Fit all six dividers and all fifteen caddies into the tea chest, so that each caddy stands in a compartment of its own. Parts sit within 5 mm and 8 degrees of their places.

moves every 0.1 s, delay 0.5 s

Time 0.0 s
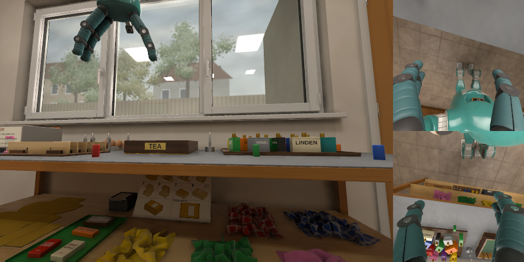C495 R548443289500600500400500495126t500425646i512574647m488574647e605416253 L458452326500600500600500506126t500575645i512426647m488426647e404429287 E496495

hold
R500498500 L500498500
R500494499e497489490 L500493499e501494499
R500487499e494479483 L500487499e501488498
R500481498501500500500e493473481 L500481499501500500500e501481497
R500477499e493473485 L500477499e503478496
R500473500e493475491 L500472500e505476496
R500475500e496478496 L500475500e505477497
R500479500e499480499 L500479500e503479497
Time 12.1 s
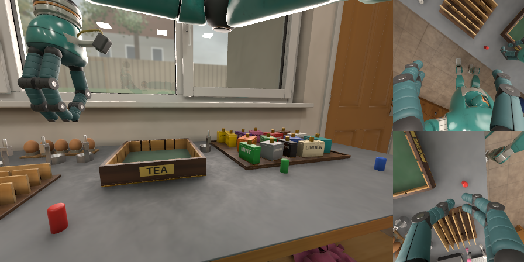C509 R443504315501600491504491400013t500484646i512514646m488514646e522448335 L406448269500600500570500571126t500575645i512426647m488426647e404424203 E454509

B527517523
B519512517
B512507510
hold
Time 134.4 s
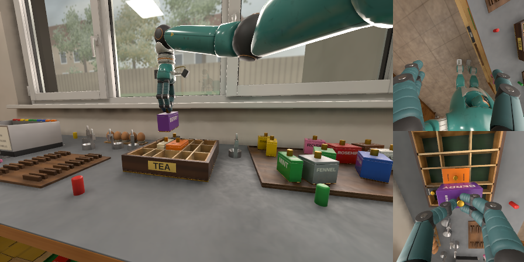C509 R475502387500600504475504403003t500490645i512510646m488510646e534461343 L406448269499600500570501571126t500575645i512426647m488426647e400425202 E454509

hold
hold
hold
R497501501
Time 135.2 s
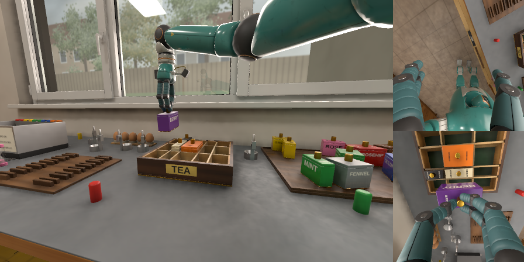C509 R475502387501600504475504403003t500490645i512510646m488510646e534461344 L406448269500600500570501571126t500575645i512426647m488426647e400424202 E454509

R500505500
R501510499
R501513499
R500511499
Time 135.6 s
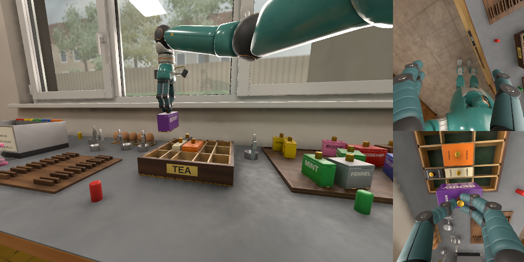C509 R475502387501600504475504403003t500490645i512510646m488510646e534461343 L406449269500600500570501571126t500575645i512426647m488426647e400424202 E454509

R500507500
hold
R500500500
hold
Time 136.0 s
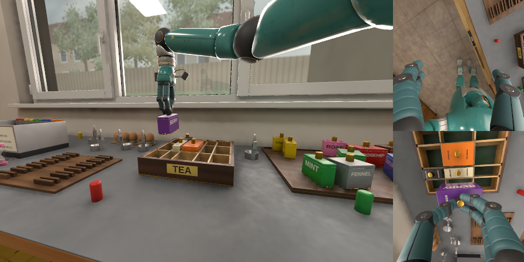C509 R475505387501600504475504403003t500490645i512510646m488510646e535462344 L406449269500600500570501571126t500575645i512426647m488426647e400424202 E454509

hold
R500500500
hold
hold
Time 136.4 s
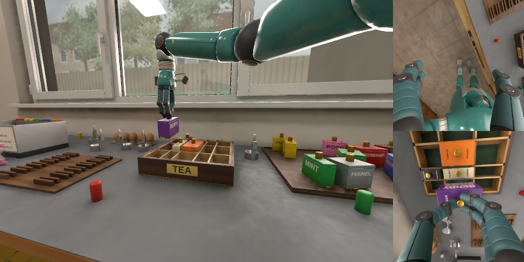C509 R475508387501600504475504403003t500490645i512510646m488510646e536464344 L406449269500600500570501571126t500575645i512426647m488426647e400424202 E454509

hold
R500506500
R500512501
R501515501
R501514501
R500513501
R500513500
R500512500
R500510500
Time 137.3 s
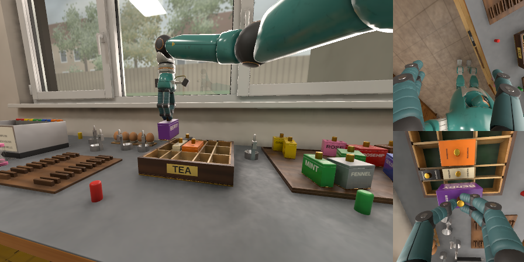C509 R475511388501600504475504403003t500490645i512510646m488510646e536466344 L406449269500600500570501571126t500575645i512426647m488426647e400424202 E454509

R500507499499500500500
R500505498498500501500
R500506500496500501500
R501509503495500501500
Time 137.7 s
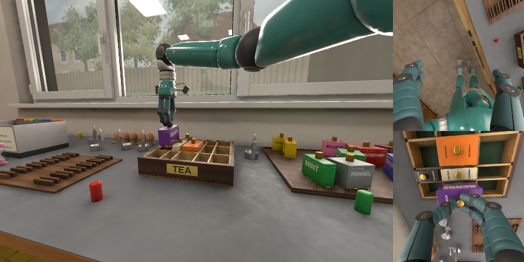C509 R475517388501600504475504403003t500490645i512510646m488510646e537468344 L406449269500600500570501571126t500575645i512426647m488426647e400424202 E454509

R501514505496500501500
R501517504497500501500
R500518502
R500516501m500491497
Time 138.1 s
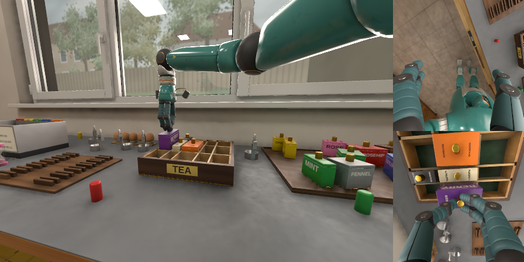C509 R475520387500600503475503403003t500490645i512510646m488510646e537469345 L406449269500600500570501571126t500575645i512426647m488426647e400424202 E454509

R500509500t500506497i500496498m500495498
Rt500498499i500502499m500502499
Rt500493500i500506500m500507500
Rt500492500i500506500m500507500
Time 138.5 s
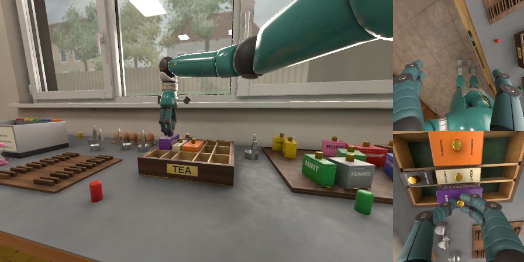C509 R476527389499600496475496403003t500490645i512510646m488510646e535473344 L406449269500600500570501571126t500575645i512426647m488426647e400424202 E454509

Ri500506501m500507501
Ri500503500m500503500
Ri500501500m500501500
Rt500501500
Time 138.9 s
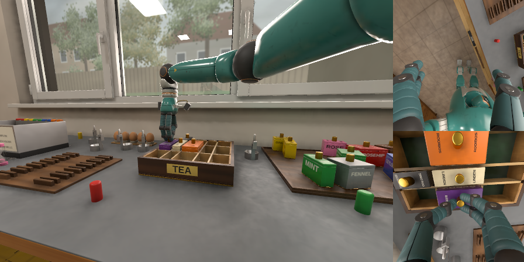C509 R476530389499600496475496403005t500489645i512511646m488510646e535474344 L406449269500600500570501571126t500575645i512426647m488426647e400424202 E454509

Rt500501500i500499500
hold
hold
R500488500
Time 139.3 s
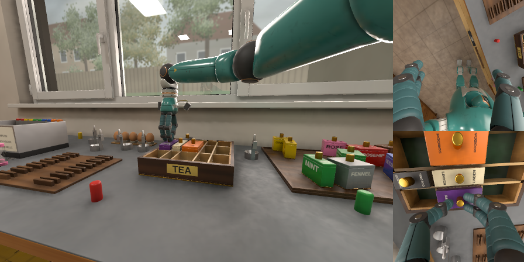C509 R476530389499600496475496403018t500482645i512517646m488518647e535474344 L406449269500600500570501571126t500575645i512426647m488426647e400424202 E454509

R503477501
R514473503500501500500
R527477504500502500500
R540486507500507501500
R547495508500512502500
R547499508500516502500
R544500507500518502500
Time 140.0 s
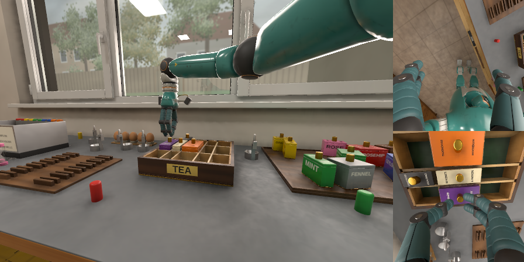C509 R477524389499600496475496403018t500482645i512517646m488518647e535472344 L406449269500600500570501571126t500575645i512426647m488426647e400424202 E454509

R542500506501519502500
R541500506501519501500
R542500507501519501500
R542500507501518502500
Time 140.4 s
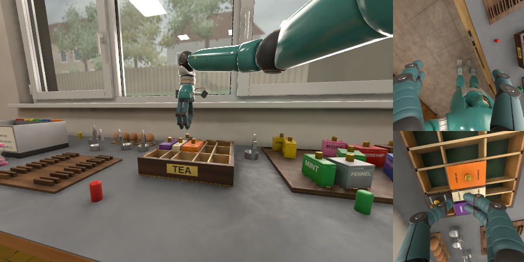C509 R494519392497600497462496407018t500482645i512517646m488518647e550468345 L406449269500600500570500571126t500575645i512426647m488426647e400424202 E454509

R542500507501518502500
R542500507502519501500
R542500507502519501500
R542500507502519501500
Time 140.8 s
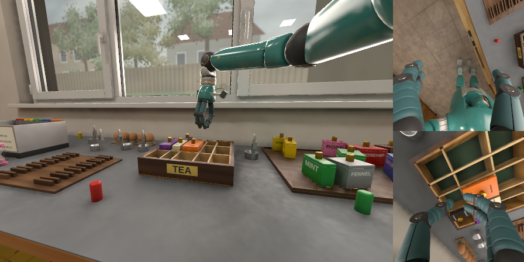C509 R512519395494600500438496421018t500482645i512517646m488518647e567466342 L406449269500600500570500571126t500575645i512426647m488426647e400424202 E454509

R542500507501519501500
R541500507501518501500
R541500507502518501500
R542500507502519500500
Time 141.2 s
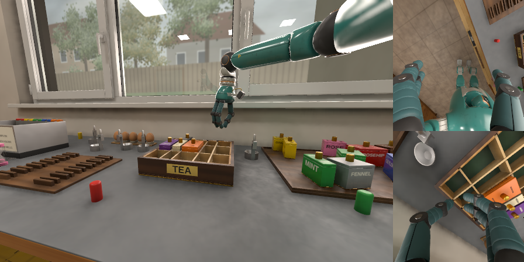C509 R530519398492600505419497441018t500482645i512517646m488518647e580461337 L406449269500600500570500571126t500575645i512426647m488426647e400424202 E454509

R542500506502519500500
R541500507502518500500
R541500507503518500500
R541500507503519500500
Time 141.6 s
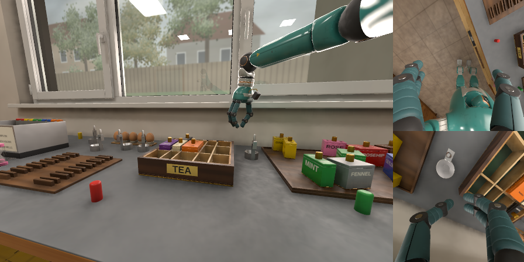C509 R548519401492599509406496465018t500482645i512517646m488518647e588455331 L406449269500600500570500571126t500575645i512426647m488426647e400424202 E454509

R541500506502519500500
R542500507502518500500
R543500508502516500500
R543500508501514499500
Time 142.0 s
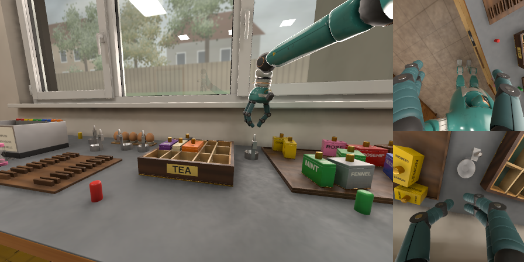C509 R566519403495599514400496492018t500482645i512517646m488518647e593450326 L406449269500600500570500571126t500575645i512426647m488426647e400424202 E454509

R536501506501509499500
R527502504501505499500
R514501503
R505501501500500500500
